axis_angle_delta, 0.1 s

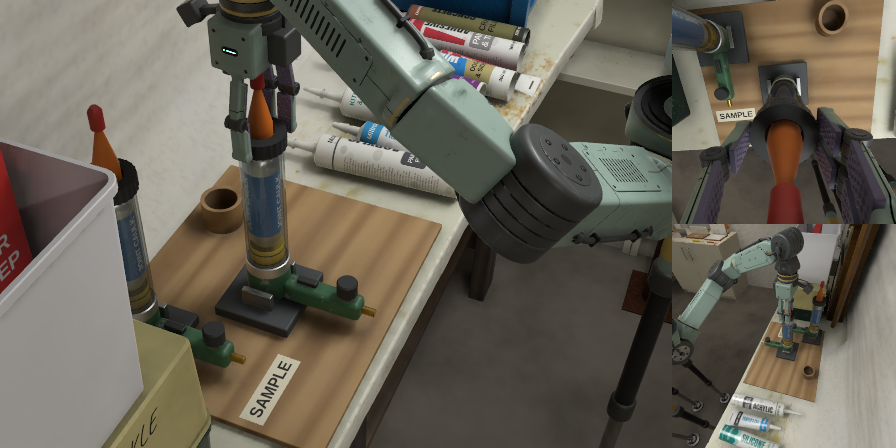R 703 -18 271, 0 0 -100, -56 -83 0, 58. Base. Camera 700 813 877, -7 -74 -67, -100 9 0

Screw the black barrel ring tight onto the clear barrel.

position: 0.0 0.0 0.0; rotation: 0.04 0.03 -1.00 0.5; gripper: 5.3
base: 0.0 0.0 0.0
